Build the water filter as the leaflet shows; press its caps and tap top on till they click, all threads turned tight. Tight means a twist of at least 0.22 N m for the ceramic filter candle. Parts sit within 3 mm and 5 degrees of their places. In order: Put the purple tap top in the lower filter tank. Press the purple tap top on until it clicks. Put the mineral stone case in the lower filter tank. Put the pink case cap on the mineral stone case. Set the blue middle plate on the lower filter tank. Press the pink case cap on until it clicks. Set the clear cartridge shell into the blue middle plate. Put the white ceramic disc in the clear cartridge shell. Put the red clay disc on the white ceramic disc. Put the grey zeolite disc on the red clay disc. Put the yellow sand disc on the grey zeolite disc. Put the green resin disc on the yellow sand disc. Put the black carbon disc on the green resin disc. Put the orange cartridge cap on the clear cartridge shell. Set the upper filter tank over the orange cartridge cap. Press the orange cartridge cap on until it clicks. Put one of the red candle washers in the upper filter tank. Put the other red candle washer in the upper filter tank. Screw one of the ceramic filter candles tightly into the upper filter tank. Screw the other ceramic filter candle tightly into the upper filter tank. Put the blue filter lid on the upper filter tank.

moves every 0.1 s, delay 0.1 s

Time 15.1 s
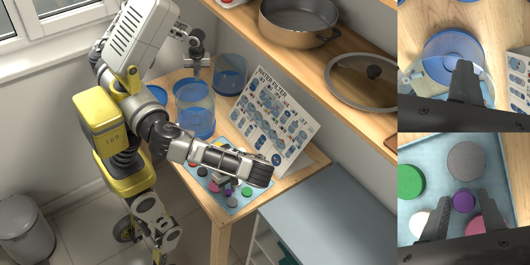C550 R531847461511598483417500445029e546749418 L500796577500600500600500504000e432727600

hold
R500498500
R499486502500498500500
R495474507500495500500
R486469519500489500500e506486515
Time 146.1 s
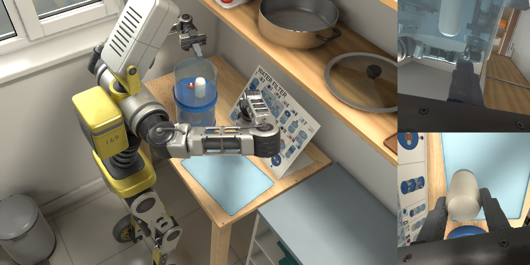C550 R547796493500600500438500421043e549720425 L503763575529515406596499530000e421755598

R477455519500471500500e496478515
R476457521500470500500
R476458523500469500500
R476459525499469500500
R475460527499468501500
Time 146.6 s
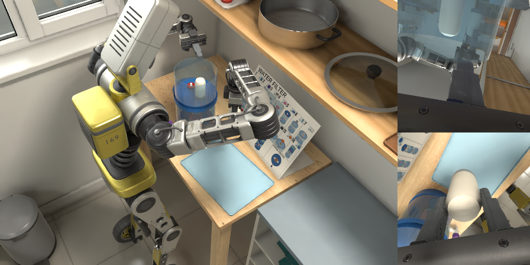C550 R534771504501600500492500400043e546708433 L503763575529515406596499530000e421755598

R474463528500468501500
R474465530500468500500e489483531
R473467533500468500500
R473469535500468500500
R473473537500468500500
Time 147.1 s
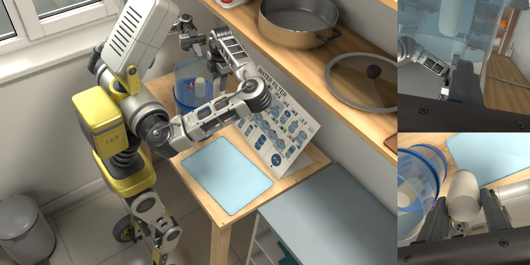C550 R519751521500600500551500414043e541699450 L503763575529515406596499530000e421755598

R473476540500469500500
R472482543500470501500
R473490545501471501500e472499544
R475501547501473500500
R477511546501474500500
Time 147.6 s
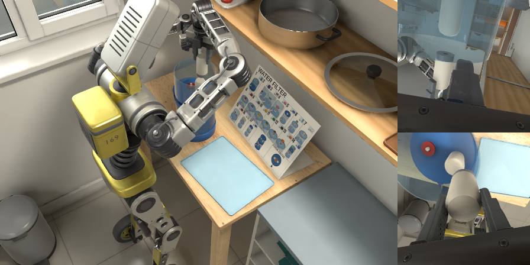C550 R503741544500600500590500456043e529697474 L503763575529515406596499530000e421755598

R481524543500475500500
R486533538500477500500
R490538531501481500500
R494537523501485499500
R497529516501490499500
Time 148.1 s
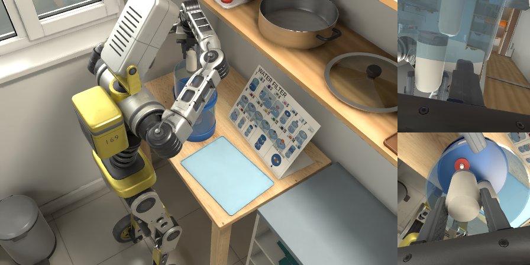C550 R494756564499600499600501498043e514707494 L503763575529515406596499530000e421755598

R499519510501495500500
R500510505500498500500
hold
hold
hold
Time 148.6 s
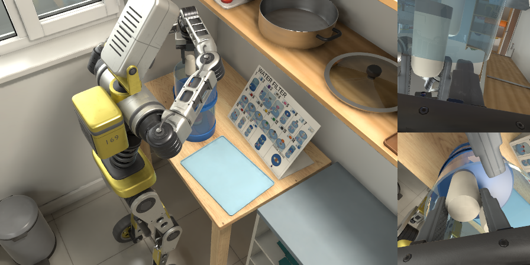C550 R493764567500600500600500505043e511713498 L503763575529515406596499530000e421755598

hold
R502510496
R502520492
R502520493
R501515496
R501512499
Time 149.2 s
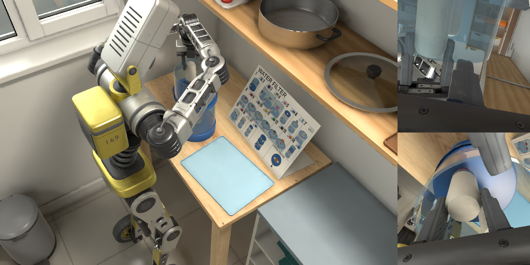C550 R493771564500600500600500505043e515715496 L503763575529515406596499530000e421755598

R501511500
R501511500
R500511501
R500507501
hold
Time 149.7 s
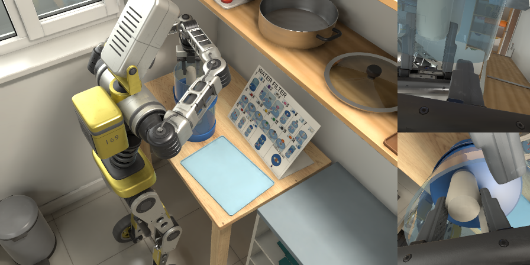C550 R493776564500600500600500505043e516718496 L503763575529515406596499530000e421755598

R501503501
hold
R501503501500501500504
R501503501500506500500
R501503501500515500500
R501503501500531500500
R501503501500545500500e498493500
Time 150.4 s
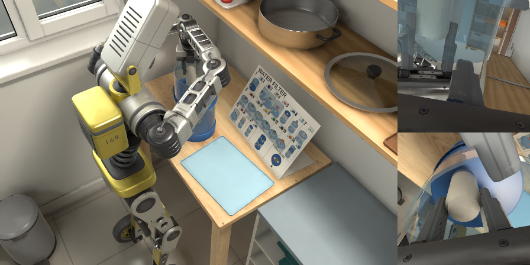C550 R493776564500600500600500494043e516718496 L503763575530515406595498530000e421755598

R501503501500551500500
R501503501500553500500
R501503501500553500500
R501503501500553500500
R501503501500553500500
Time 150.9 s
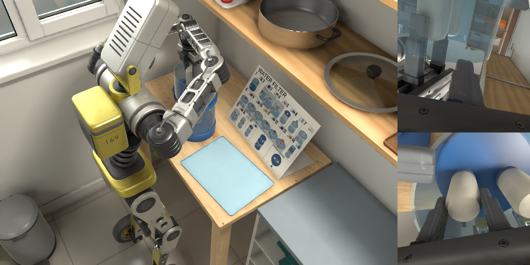C550 R493776564500600500555500416043e515715496 L503763575530515406595498530000e421755598

R501503501500553500500
R501503501500553500500
R501503501500553500500
R501503501500553500500
R501503501500553500500e496492500
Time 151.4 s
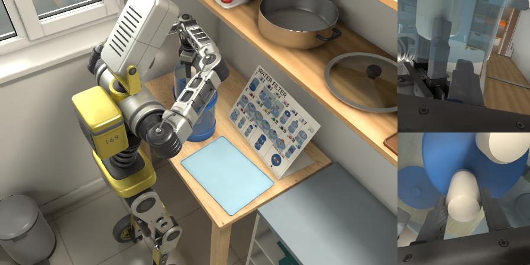C550 R493776564500600500459500409043e514712496 L503763575530515406595498530000e421755598

R501503501500553500500
R501503501500553500500
R501503501500553500500
R501503501500553500500
R501503501500553500500
